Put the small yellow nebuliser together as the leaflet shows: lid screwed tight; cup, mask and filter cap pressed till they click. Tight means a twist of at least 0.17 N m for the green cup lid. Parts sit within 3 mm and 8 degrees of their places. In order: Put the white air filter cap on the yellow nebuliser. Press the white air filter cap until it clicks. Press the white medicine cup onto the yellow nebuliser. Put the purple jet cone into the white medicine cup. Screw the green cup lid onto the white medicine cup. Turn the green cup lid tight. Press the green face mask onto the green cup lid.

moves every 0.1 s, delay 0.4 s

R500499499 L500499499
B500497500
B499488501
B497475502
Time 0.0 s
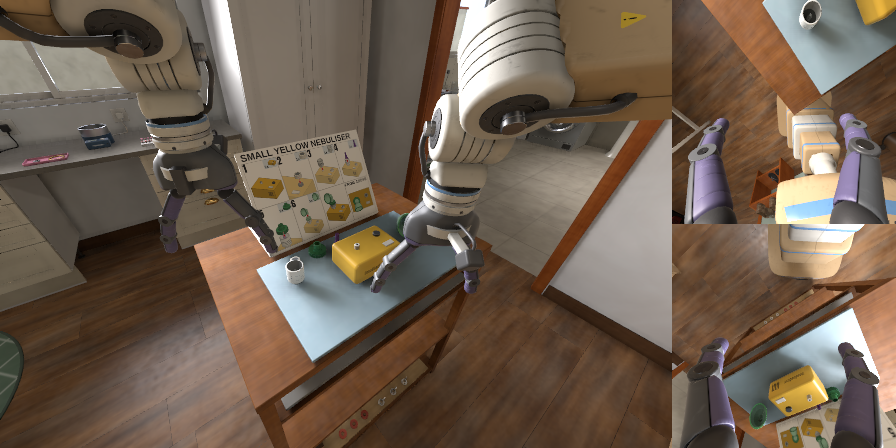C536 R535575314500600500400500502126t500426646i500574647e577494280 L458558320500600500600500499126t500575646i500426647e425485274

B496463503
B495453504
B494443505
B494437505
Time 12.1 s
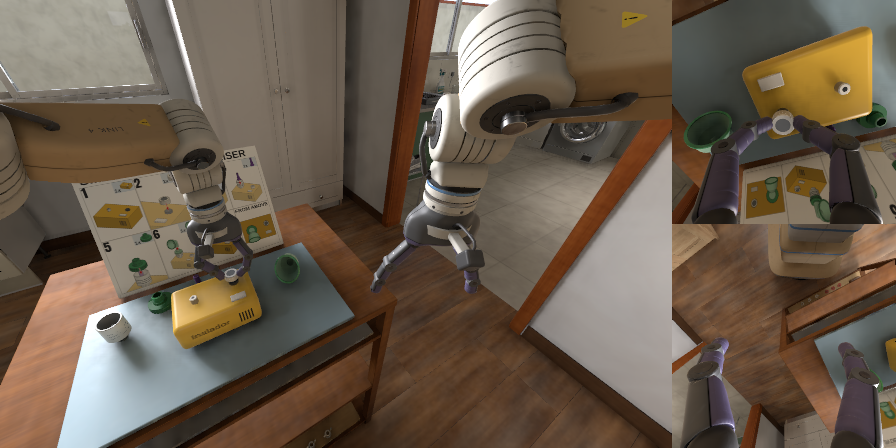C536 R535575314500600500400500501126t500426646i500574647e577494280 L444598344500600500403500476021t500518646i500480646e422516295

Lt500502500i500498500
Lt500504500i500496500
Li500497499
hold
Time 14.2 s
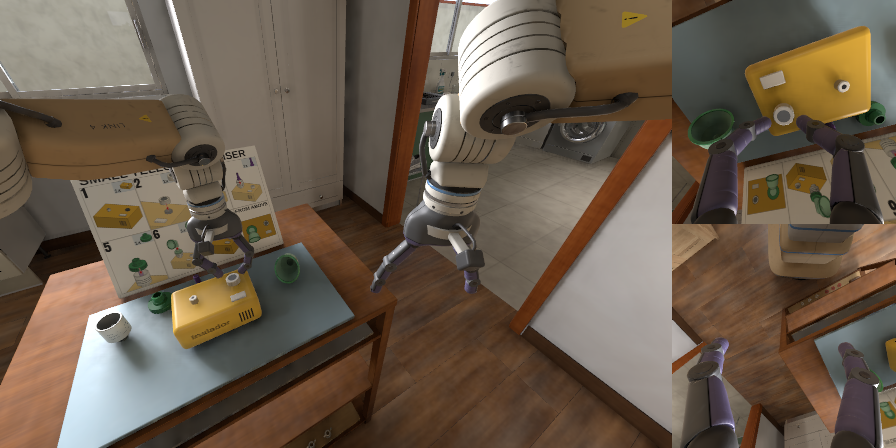C536 R535575314500600500400500501126t500426646i500574647e577494280 L444596345500600500403500476027t500521646i500478647e423515294

Lt500495500i500505500
Lt500495500i500505500
Lt500495500i500505500
Lt500495500i500505500
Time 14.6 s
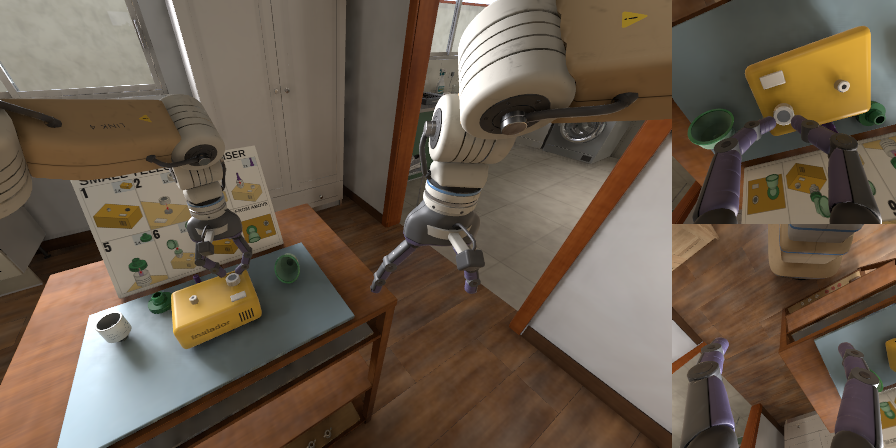C536 R535575314500600500400500501126t500426646i500574647e577494280 L444596345500600500403500476015t500516646i500484647e423515294

Lt500495500i500506500
L500500498i500506500
L500503498t500494497i500509496
L500505498t500492496i500512494
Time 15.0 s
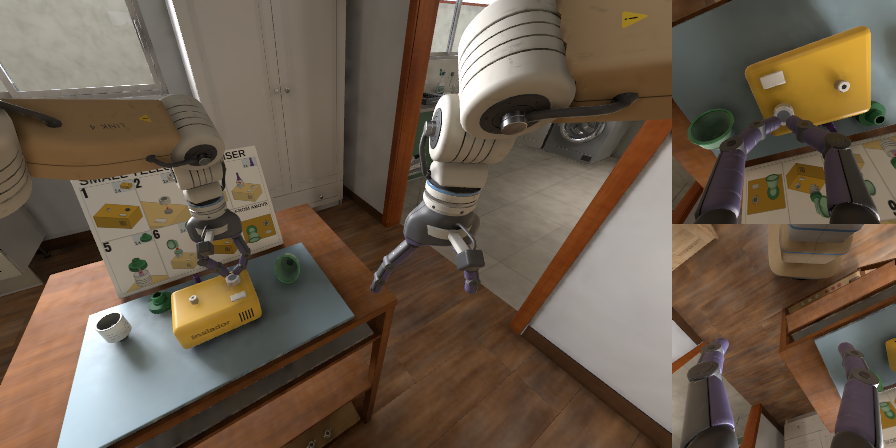C536 R535575314500600500400500501126t500426646i500574647e577494280 L444596345500600500403500476004t500510646i500489647e423515294

L500504498t500495498i500506497
L501503498i500506498
L501504498t500492497i500511495
L500507498t500485493i500522489
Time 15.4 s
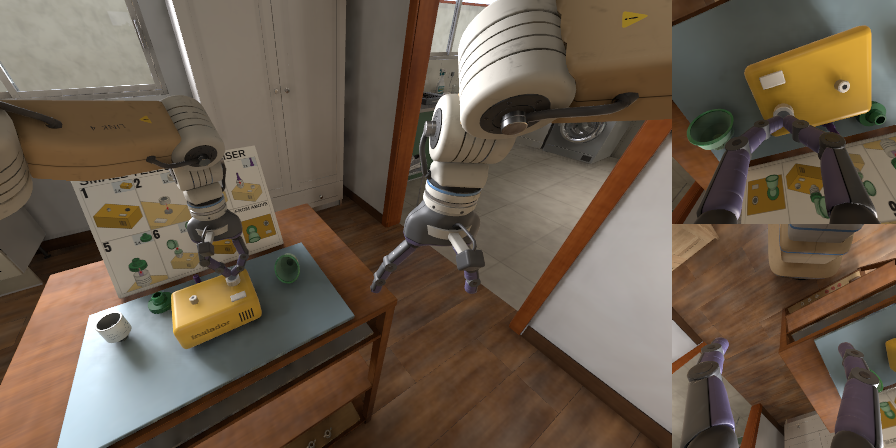C536 R535575314500600500400500501126t500426646i500574647e577494280 L444597345500600500403500476000t500506646i500493648e423515295

L500510498t500478487i500531480
L501511498
L501511498t500479488
Li500530482
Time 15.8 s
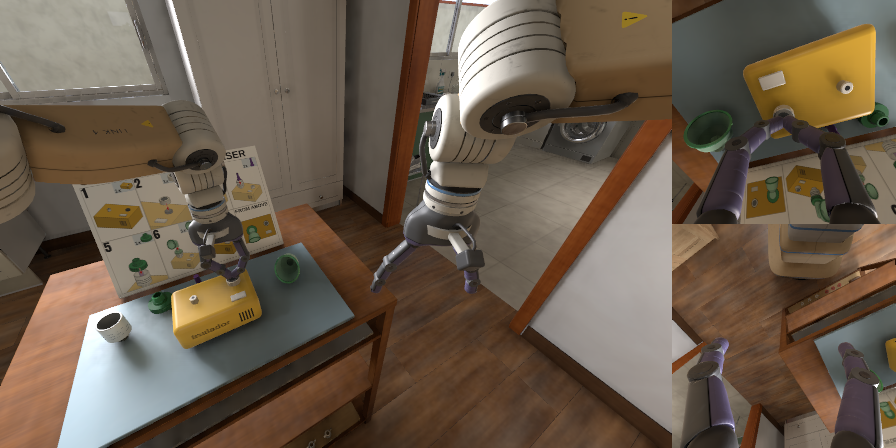C536 R535575314500600500400500501126t500426646i500574647e577494280 L444598345500600501403500476000t500506646i500494647e423516295

hold
hold
L500505498t500471482i500540470
L500499498500500500500t500470480i500542467
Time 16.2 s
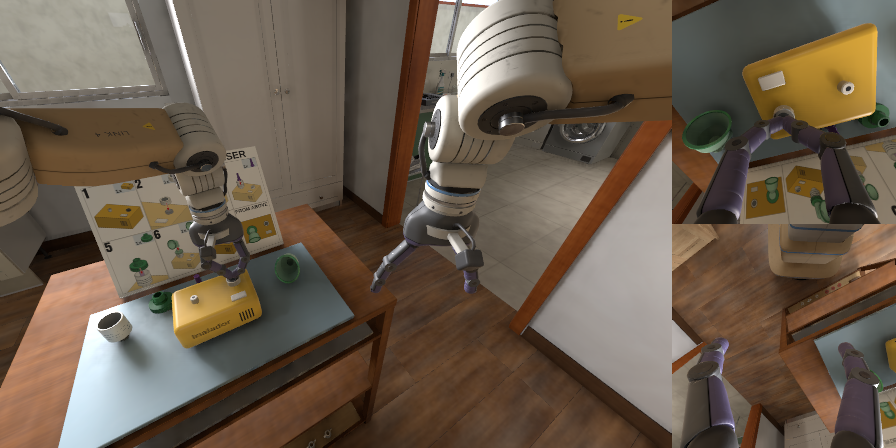C535 R535575315500600500400500501126t500426646i500574647e577494281 L444599345500600501403500475000t500504645i500494646e423517296

L499492498t500483489i500528481
L497485497t500511499i500497497
L486478491t500530501i500473501
L473477486i500469502
L461483483t500523502
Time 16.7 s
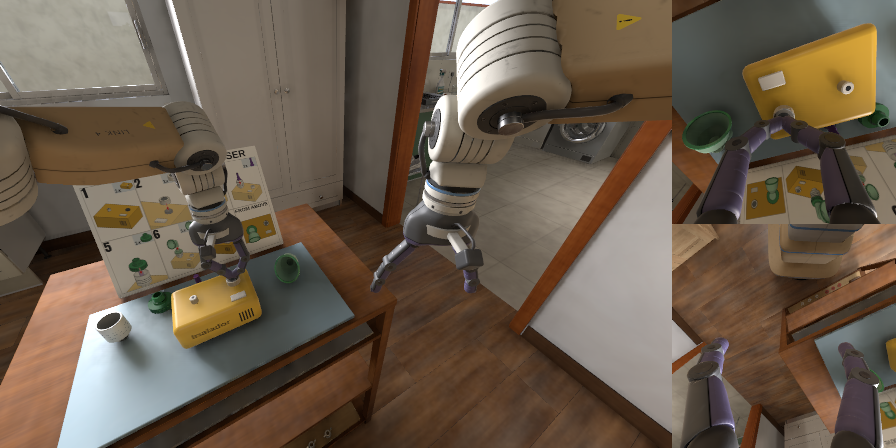C536 R535575315500600500400500501126t500426646i500574647e577494280 L444598345499600500403500475000t500504645i500494646e423516295

L455491481e464490485
L453497480t500504500
L454501480499500500500
L454504480
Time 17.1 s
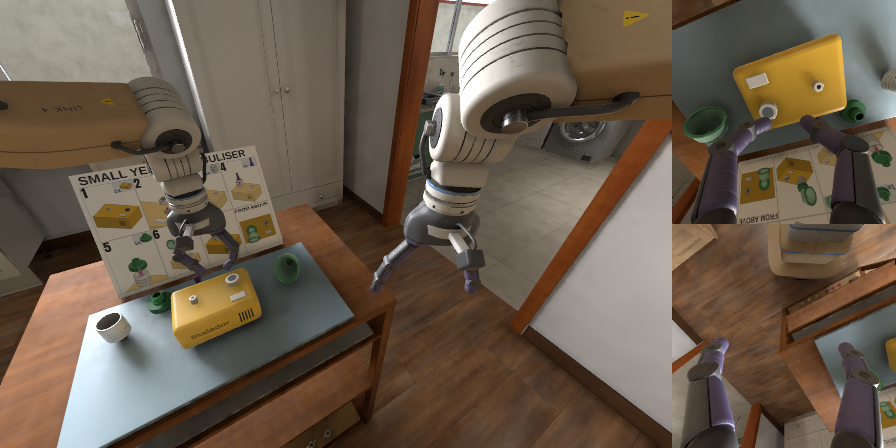C536 R535575314500600500400500501126t500426646i500574647e577494280 L437591342500600501403500475041t500530646i500472647e416511292

L456507480
L456509481
L457512481
L460515482
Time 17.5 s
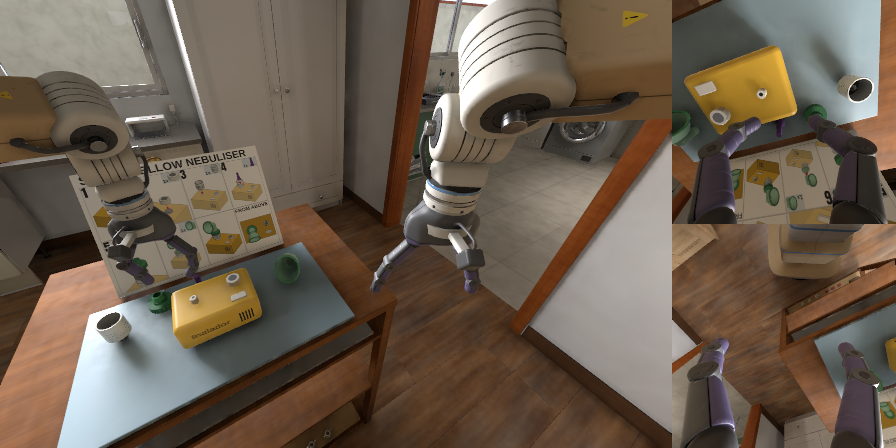C536 R535575314500600500400500501126t500426646i500574647e578494280 L417590334500600501403500475056t500536646i500464647e400509285

L465518484
L476516489e490507494
L488513494e496505499
L497507497
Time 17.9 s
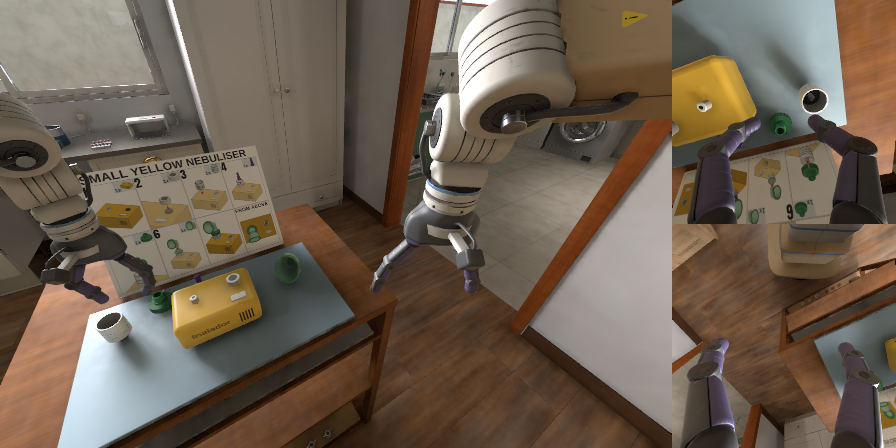C536 R535575314500600500400500501126t500426646i500574647e578494280 L399595327500600501403500476056t500536646i500464647e385512277

L500504498
hold
hold
L501499499
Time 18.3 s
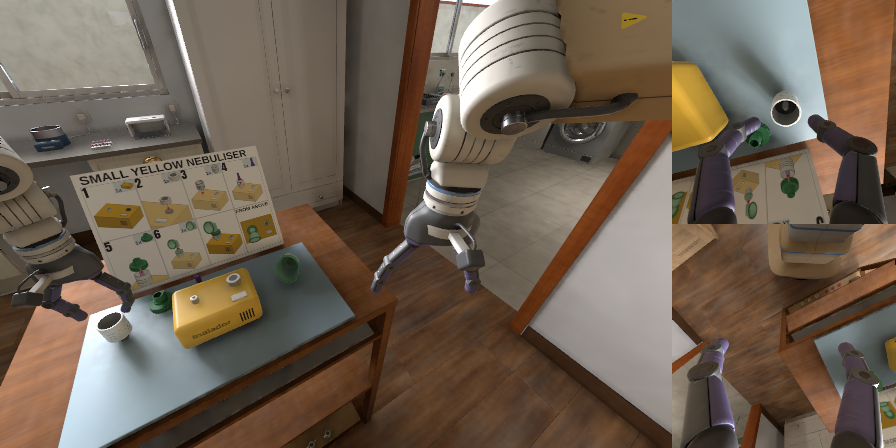C536 R535575314500600500400500501126t500426646i500574647e578494280 L390602324500600500403500476056t500536646i500464647e379515273

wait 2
L501502498
L501506498499500500500
L501512498
L501516499
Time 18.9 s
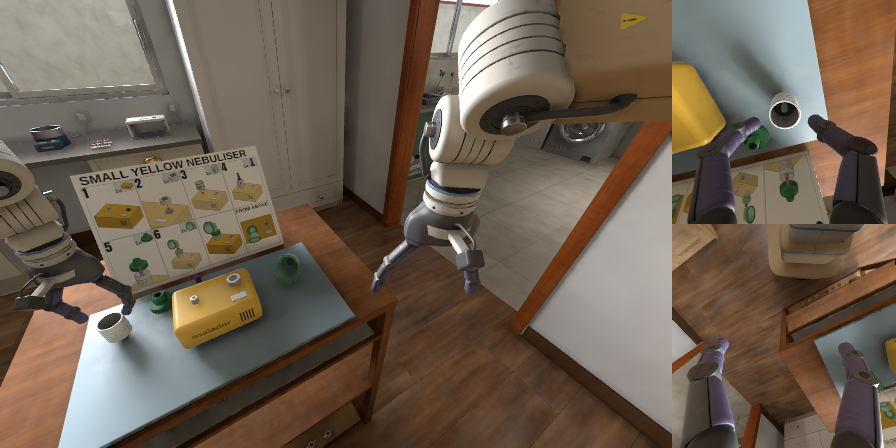C536 R535575314500600500400500501126t500426646i500574647e578494280 L390603324500600500403500475056t500536646i500464647e379516273

L501516499e497517504
L500514499t500495500i500506500e498515504
L500510498
L501505499t500495500
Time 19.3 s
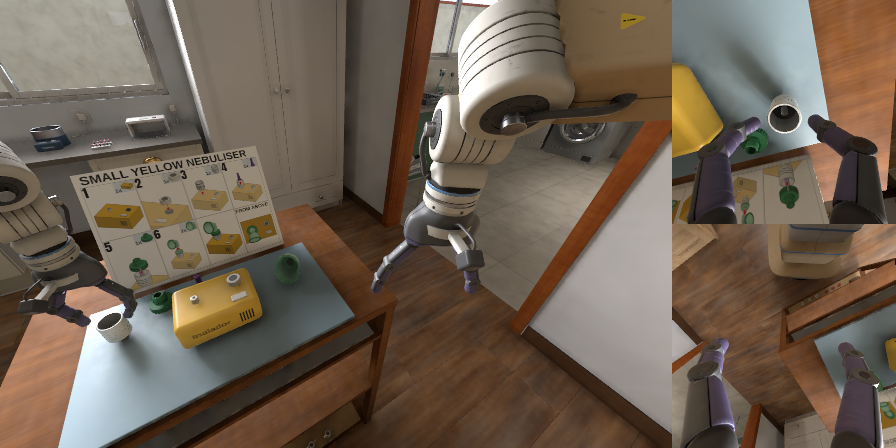C536 R535575314500600500400500501126t500426646i500574647e578494280 L390606323500600499403500476056t500536646i500464647e379518274

Lt500495500i500506500
Lt500495500i500506500
Lt500495500i500506500
Lt500499500i500503499
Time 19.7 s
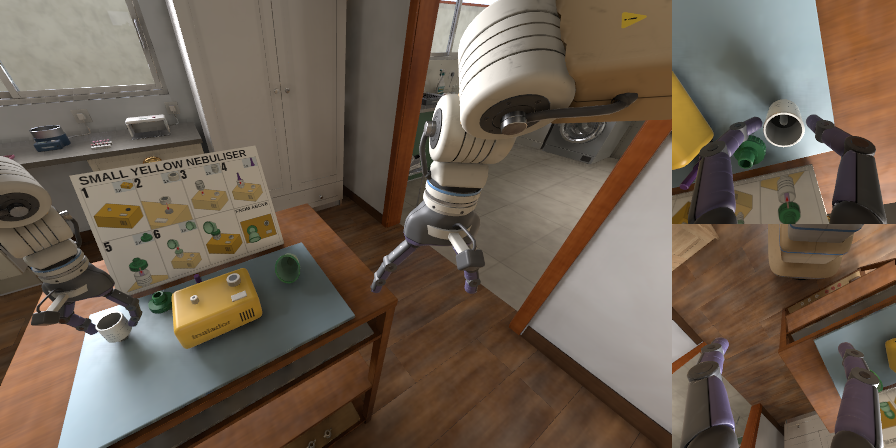C536 R535575314500600500400500501126t500426646i500574647e578494280 L389612323500600499403500475052t500534646i500466647e378523275

Lt500488497i500519494
Lt500477491i500534485
L502498499t500469486i500543477
Li500542479
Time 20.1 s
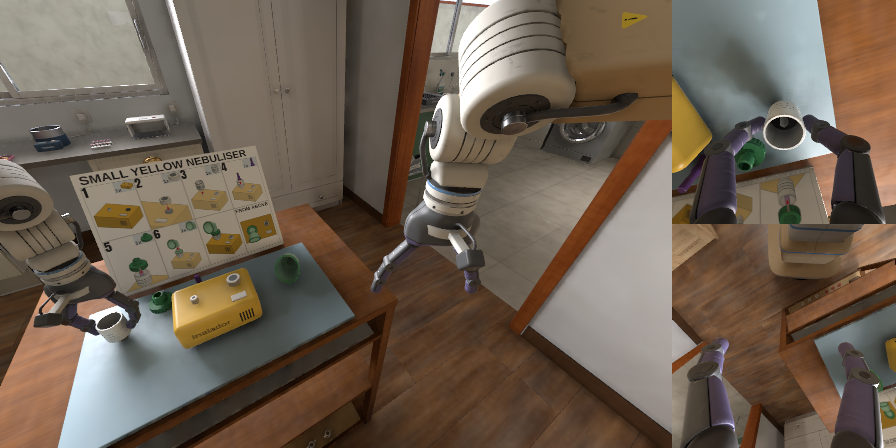C536 R535575314500600500400500501126t500426646i500574647e578494280 L389613323500600499403500476040t500529646i500472647e378523275

L502498499t500470487i500543478
hold
hold
L502494499
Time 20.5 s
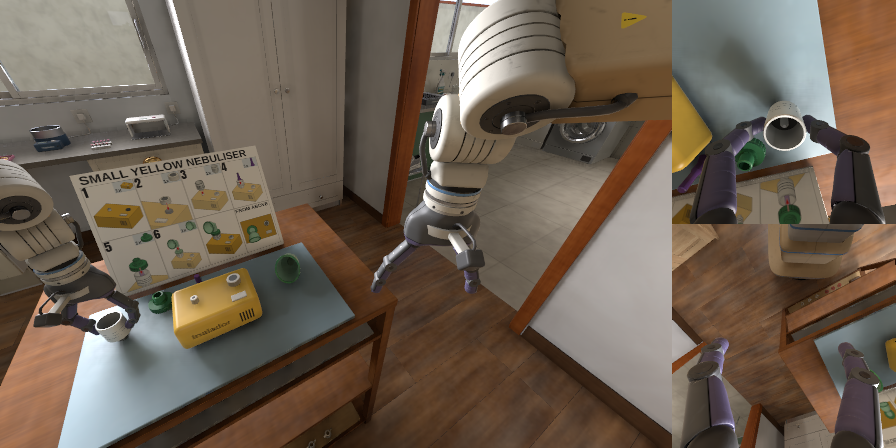C536 R535575314500600500400500501126t500426646i500574647e578494280 L389613323500600499403500475037t500527646i500474646e378523275

L502489499
L503481499
L506475500
L517468503
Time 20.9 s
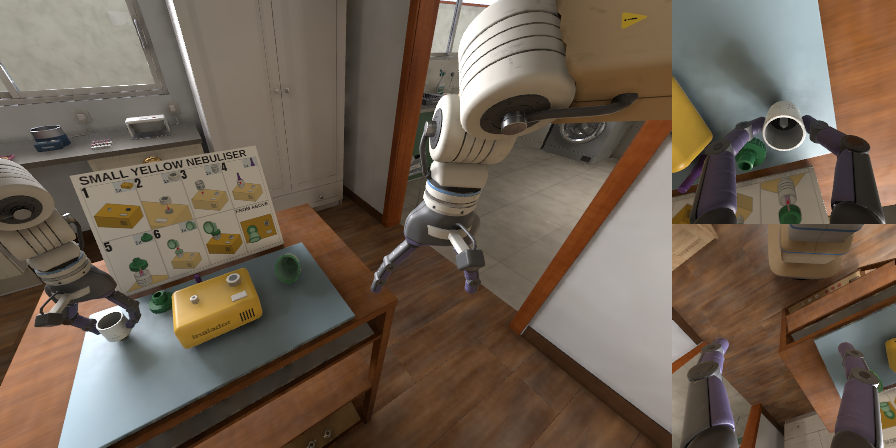C536 R535575314500600500400500501126t500426646i500574647e578494280 L390613324500600499403500475036t500527645i500474646e378523275

L530464505
L540466507500500500500e523480512
L544470508e529476513
L547473508e533478515
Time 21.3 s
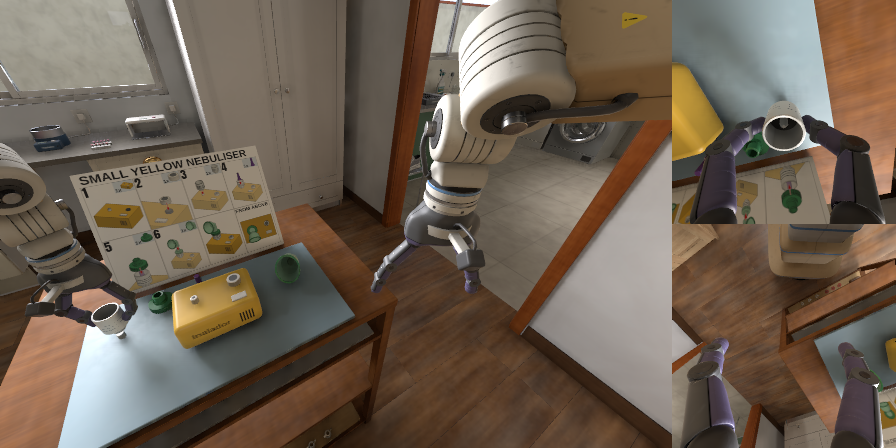C536 R535575314500600500400500501126t500426646i500574647e578494280 L391607324500600500403500476036t500526645i500474646e378520274

L548477509e535481515
L548483509e536485515
L545490508e533492514
L533499506e523500512
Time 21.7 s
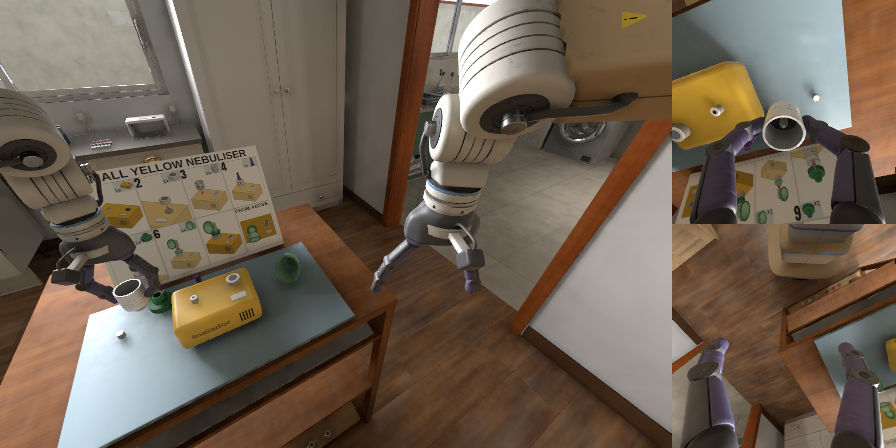C536 R535575314500600500400500501126t500426646i500574647e578494280 L407592327500600500403500475036t500526645i500474646e387511277

L519506503501500499500e512505509
L508507500
L502504498
L500501499
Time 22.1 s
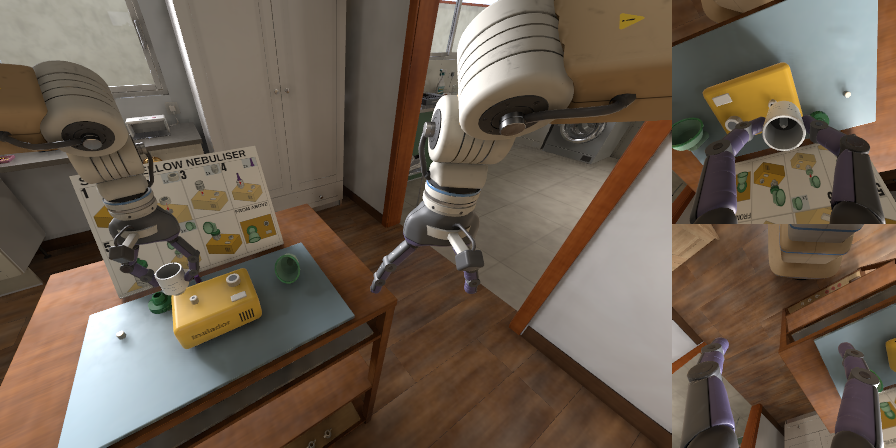C536 R535575314500600500400500501126t500426646i500574647e577494280 L426587331500600500403499476036t500526645i500474646e400505283

hold
hold
hold
L500500497t500467485i500547473
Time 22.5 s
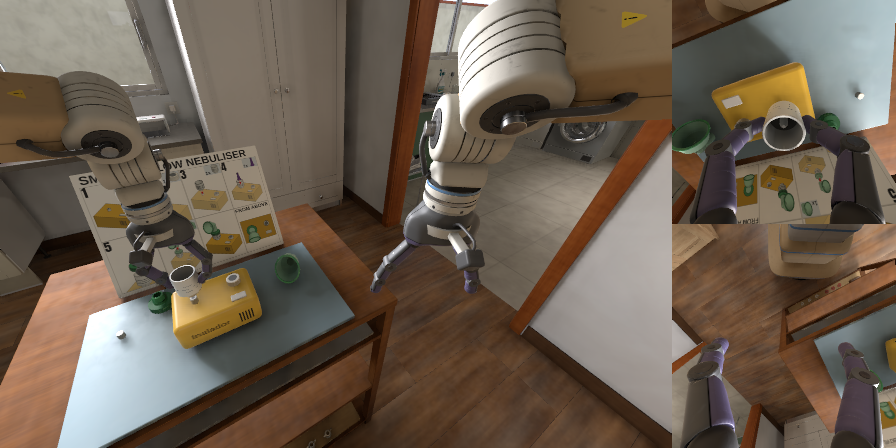C536 R535575314500600500400500501126t500426646i500574647e577494280 L429590332500600500403500475036t500526645i500474646e403506285

L500503496t500466484i500548472
L500507497i500549472
L501510498
L501512498
L500511498
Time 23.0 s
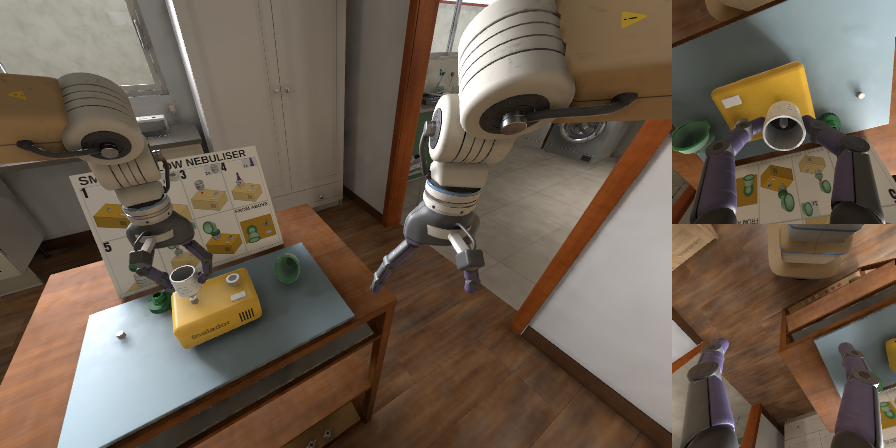C536 R535575314500600500400500501126t500426646i500574647e577494280 L429590332500600501403501475036t500526645i500474646e402506285

L500511498
L501510499
L501511498
L501512499499500500500
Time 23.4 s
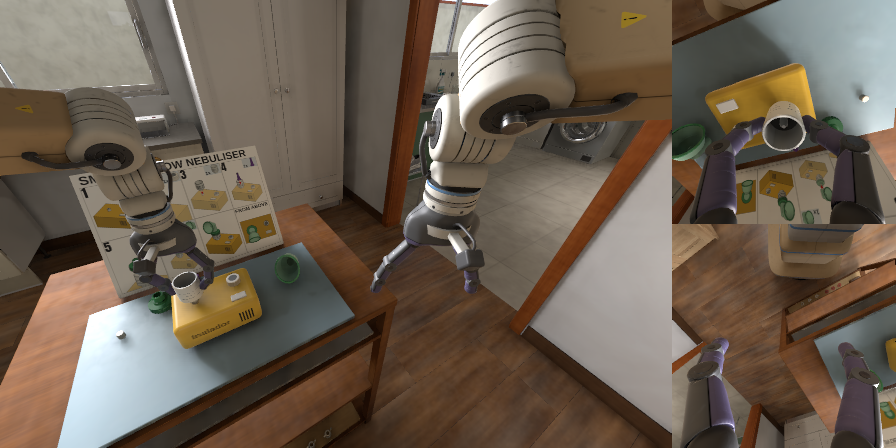C536 R535575314500600500400500501126t500426646i500574647e577494280 L429594331500600500403500475036t500526645i500474646e401508286

L501512498
hold
hold
hold
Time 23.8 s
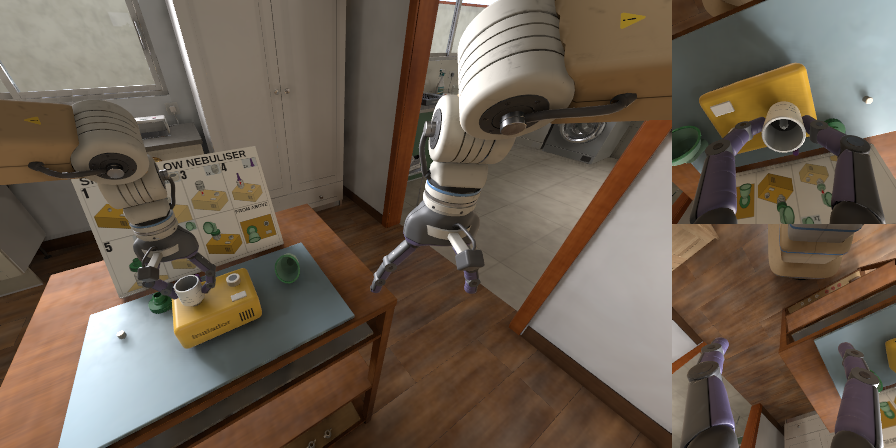C535 R535575315500600500400500501126t500426646i500574647e577494281 L429597332500600501403501475036t500526645i500474646e401510287

L500502498
L500497498
L500496498
L500496498
L501496498
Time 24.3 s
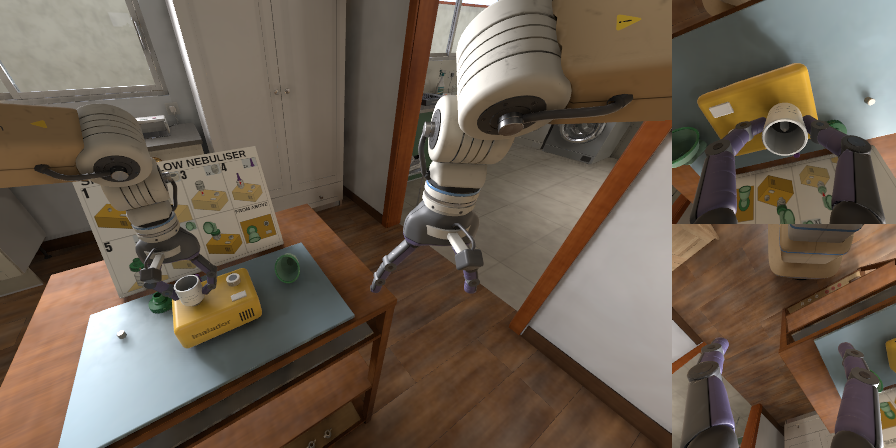C535 R535575315500600500400500501126t500426646i500574647e577494281 L429598332500600501403501475036t500527645i500475645e401511287

L501496498
hold
hold
Lt500481494i500527490
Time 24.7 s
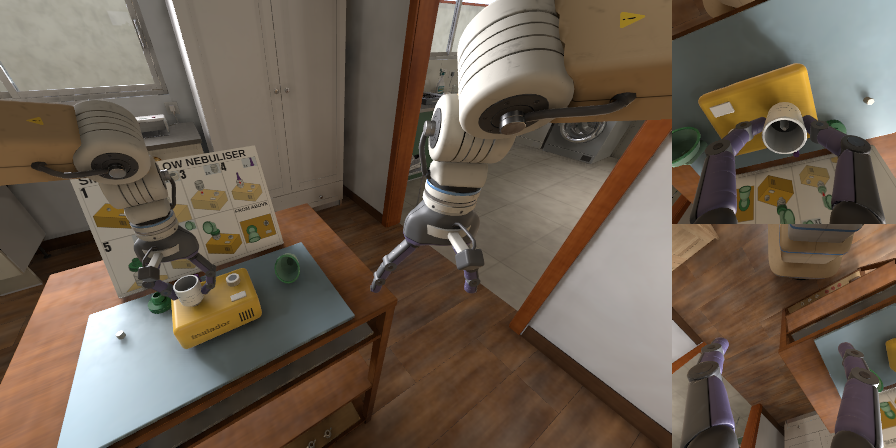C536 R535575314500600500400500501126t500426646i500574647e577494280 L429597331501600500403501475036t500527645i500474646e401510286

Lt500501500i500501500
Lt500502500i500498500
Lt500504500i500496500
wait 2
Li500498500
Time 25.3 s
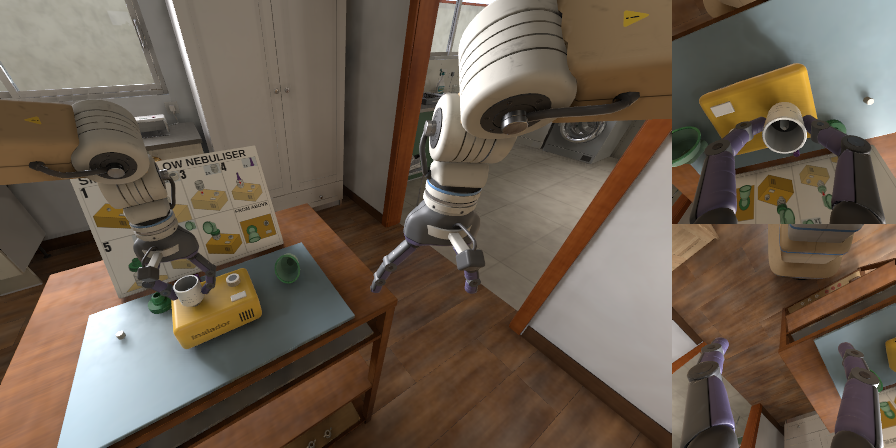C536 R535575314500600500400500501126t500426646i500574647e578494280 L429597331501600500403501475039t500529646i500473646e401510286

Li500498500
L500495498t500505500i500493500
L500487498
L499477503501500501500
L496470510503500501500
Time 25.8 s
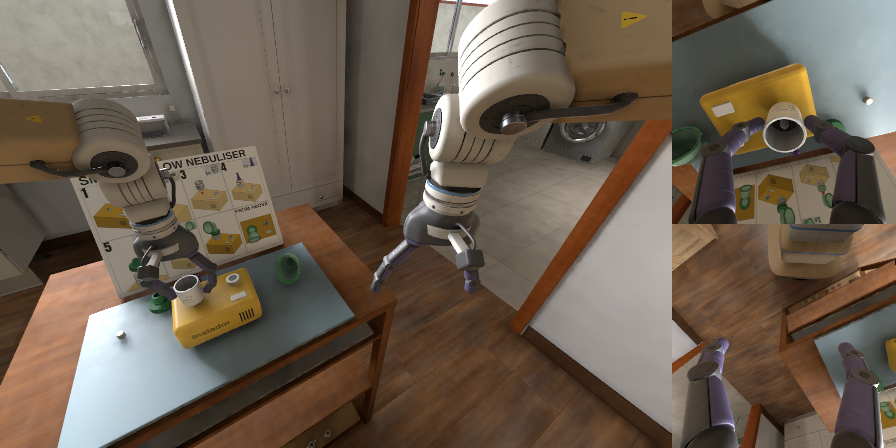C536 R535575314500600500400500501126t500426646i500574647e577494280 L429597331500600500403500475046t500532645i500470646e401510286

L490479521506500502500t500489501i500512501
L484500533510499503500i500512501
L481519539512499504500t500489500i500512500
L482530536511500503500t500496499i500506498
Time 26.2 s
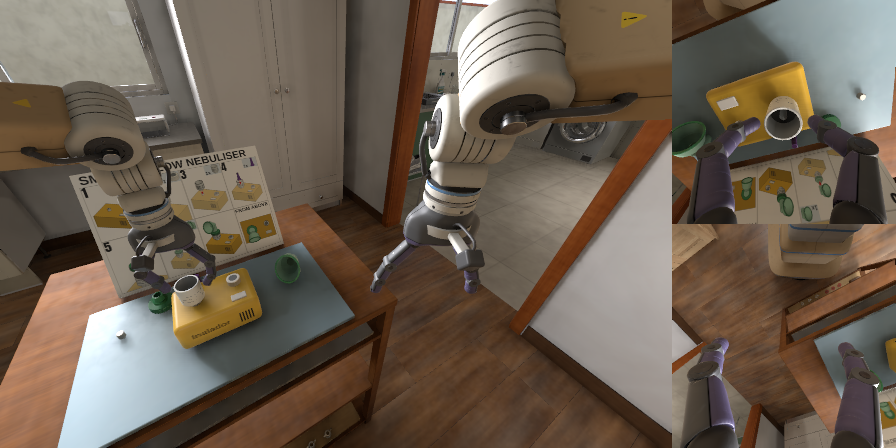C536 R535575314500600500400500501126t500426646i500574647e577494280 L429590332500600501403500475056t500536645i500464646e402508285

L486531527509500503500t500485495i500522492
L492524514t500494499i500509498
L497515505t500485495i500521492e498517506
L500508500t500505503i500492504e497514504
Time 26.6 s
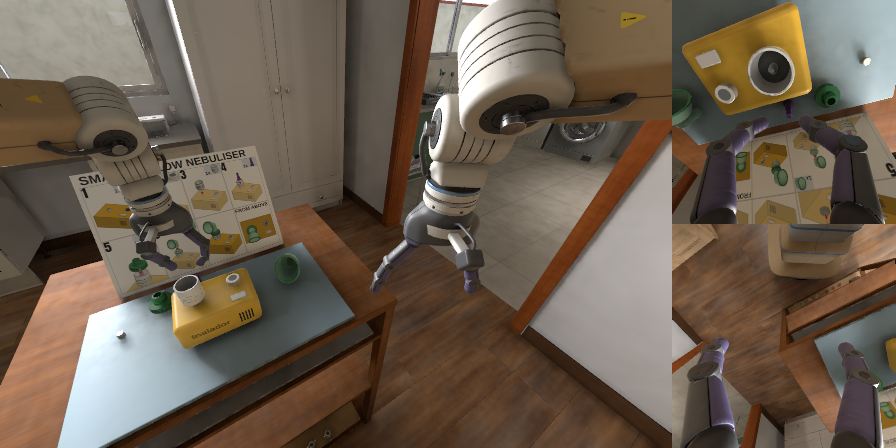C536 R535575314500600500400500501126t500426646i500574647e577494280 L422592347496599514403500475034t500525646i500475647e404509287

Le498509502
L501500498501500500500
Lt500504501
hold
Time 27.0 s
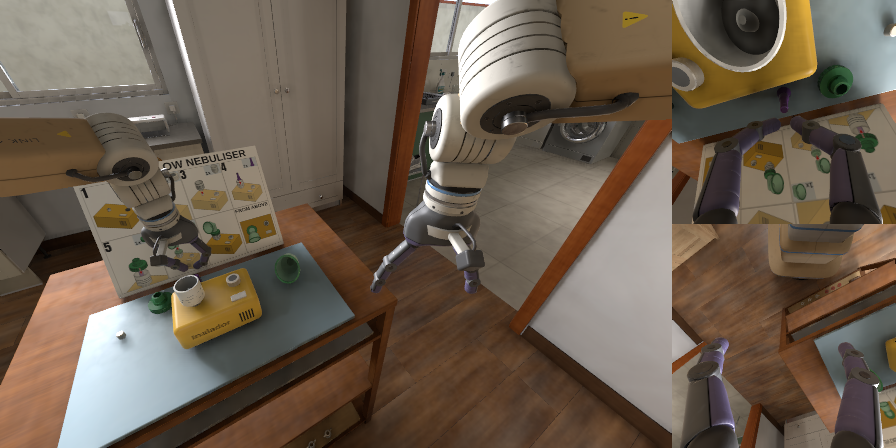C536 R535575314500600500400500501126t500426646i500574647e578494280 L419602353495598519403500475005t500513642i500492641e403517290

hold
L500503500
L499509501
L500514501
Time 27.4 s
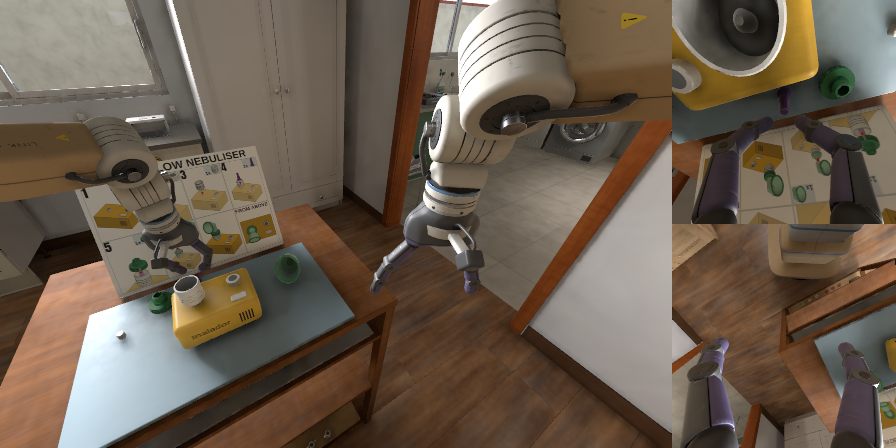C536 R535575314500600500400500501126t500426646i500574647e578494280 L419602353495598520403500475025t500521646i500480646e402518290

L500516500t500495500i500505500
L501513498
L501507498t500495500i500505500
L501503498t500495500i500505500
Lt500495500i500505500
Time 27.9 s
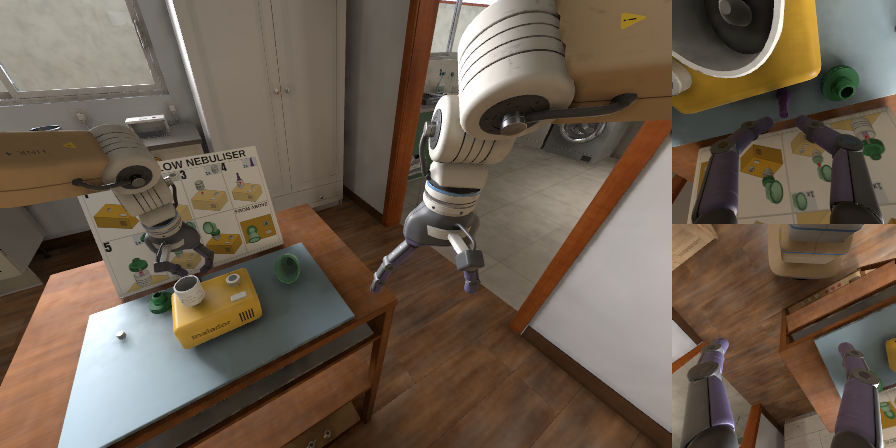C536 R535575314500600500400500501126t500426646i500574647e577494280 L419606353495598520403500475025t500522646i500480646e402521291

Lt500495500i500505500
Lt500495500i500505500
L501497499t500498499i500504499
L501494499t500494497i500509496
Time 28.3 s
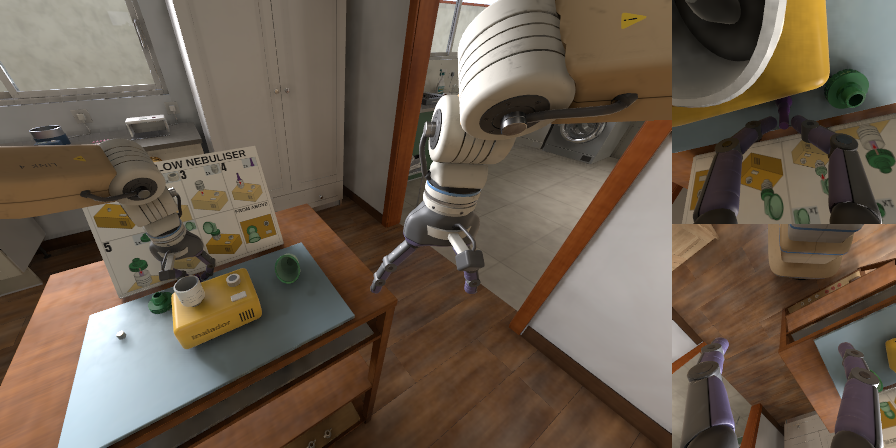C536 R535575314500600500400500501126t500426646i500574647e578494280 L419610353495598520403500475014t500516646i500485647e402523292

L501489498t500491495i500515493
L501477497
L501465497t500490496i500515493
L503455494
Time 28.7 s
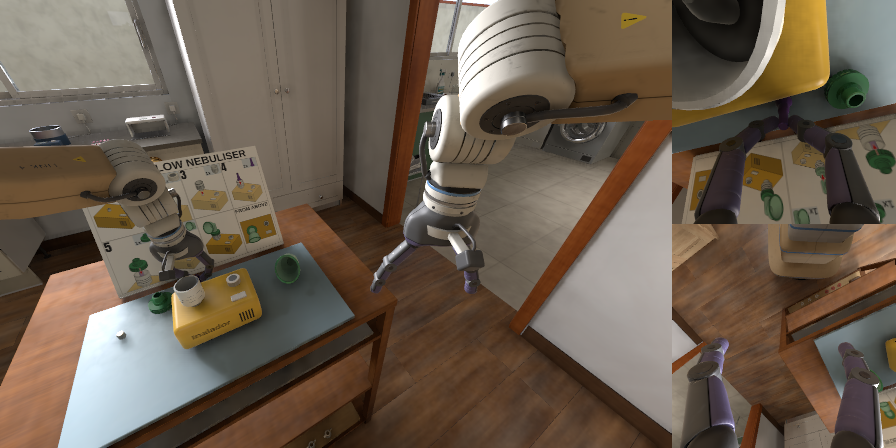C536 R535575314500600500400500501126t500426646i500574647e578494280 L419610353495598520403500474009t500512647i500487648e402523292

L506451490
L508451485
L510452480e506469486
L513457474e505466482
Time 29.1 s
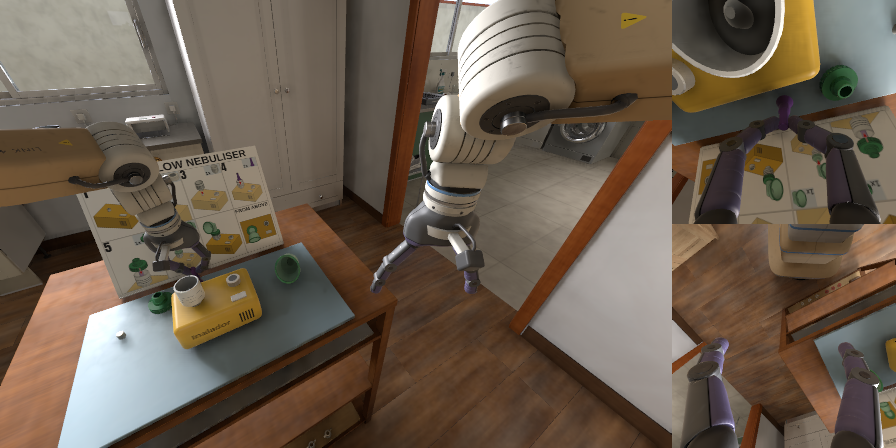C536 R535575314500600500400500501126t500426646i500574647e578494280 L419604353495598520403500475007t500512646i500488646e402519290

L516464468e504468480
L518476463e498477481
L518490463499499500500e496485485
L512503474e498492492
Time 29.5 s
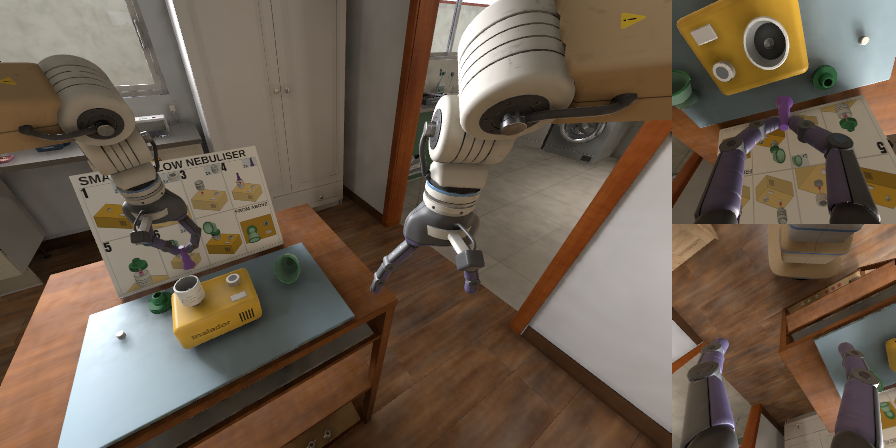C536 R535575314500600500400500501126t500426646i500574647e577494280 L421582348495598521403500475007t500512646i500489646e402507285

L507510486e500498499
L503510494
L502505498
L501501498
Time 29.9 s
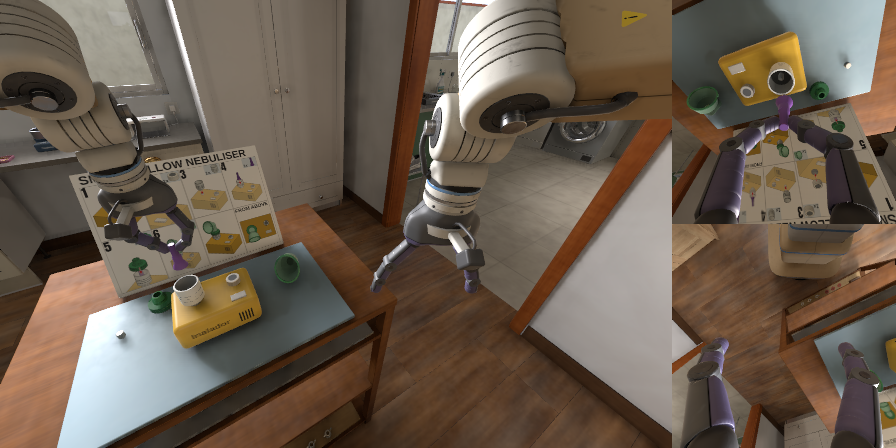C536 R535574314500600500400500501126t500426646i500574647e577494280 L427572336494598521403500474007t500512646i500489646e400496276

hold
hold
hold
L500502500501500500500
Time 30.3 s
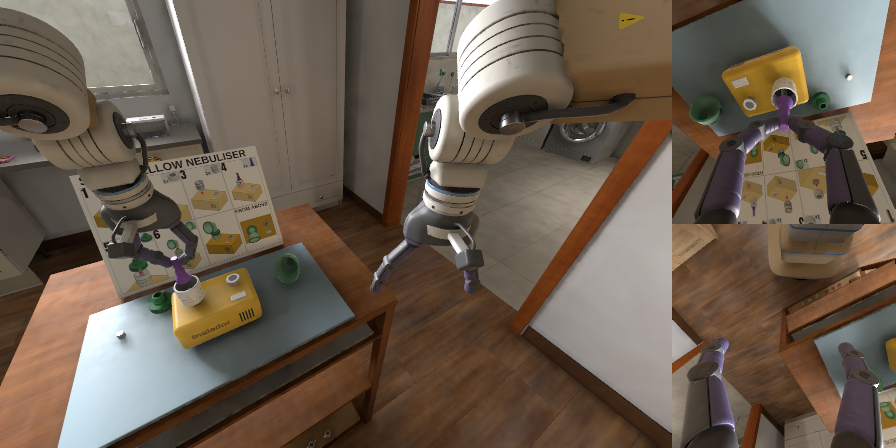C536 R535575314500600500400500501126t500426646i500574647e577494280 L429576331494598520403500474007t500512646i500489646e399496276

L499506500502500499500
L499511500
L500514499
L501517499
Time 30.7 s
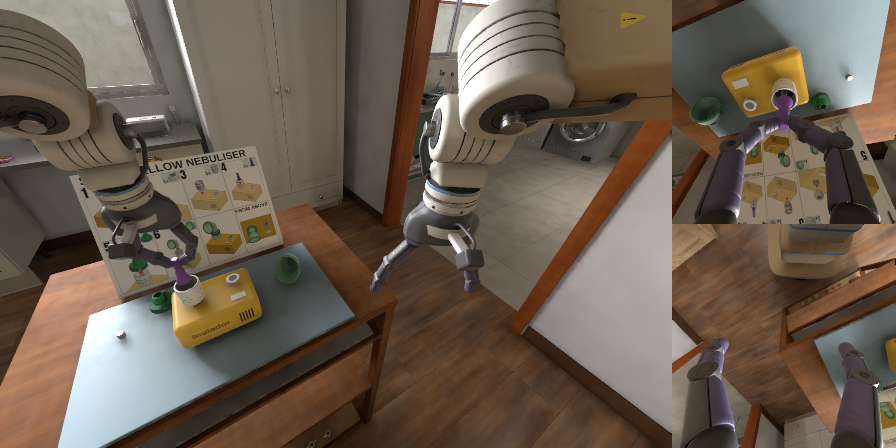C536 R535575314500600500400500501126t500426646i500574647e577494280 L429576331495598520403500474007t500512646i500489646e399496276

L501516499
L501514498
L501510498
L501506499
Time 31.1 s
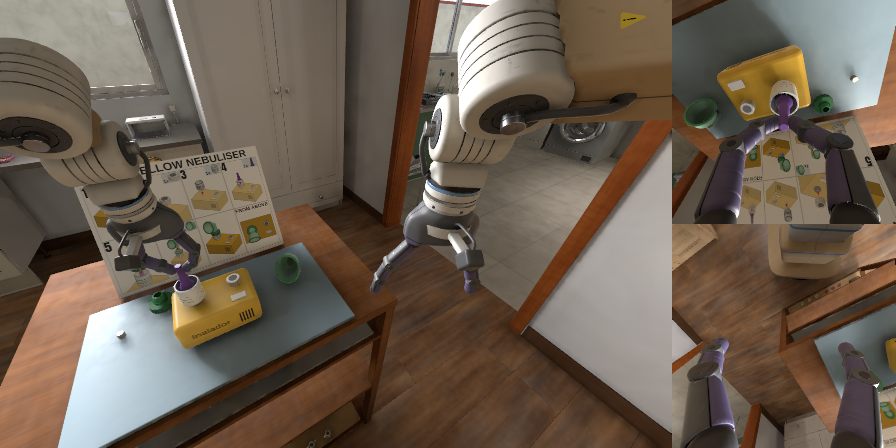C536 R535575314500600500400500501126t500426646i500574647e577494280 L429582331495598522403501474007t500512646i500489646e397499277

L501504499
hold
hold
hold
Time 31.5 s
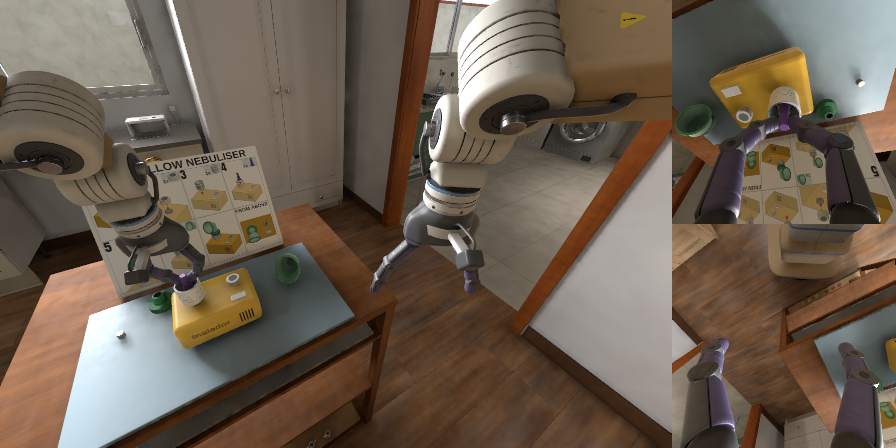C536 R535575314500600500400500501126t500426646i500574647e577494280 L429588331495598522404501474007t500512646i500489646e396502279

Lt500495498i500507497
Lt500499500i500501500
Lt500502500i500498500
Lt500504500i500496500
hold
